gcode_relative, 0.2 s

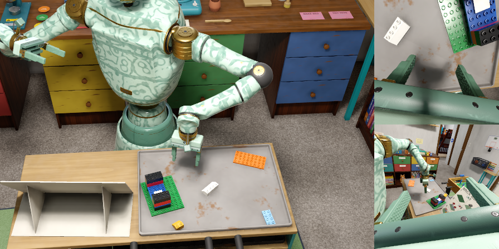R 416 -114 475, -7 99 -11, 91 11 39, 110. L 331 377 110, 12 2 -99, 22 -97 1, 80. Base. Camera 1379 903 1490, -63 -31 -71, -47 88 2

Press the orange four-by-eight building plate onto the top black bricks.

T2 G91 G1 X-22.8 Y16.0 Z0.0 A-0.4 B3.1 C7.3 S79.9
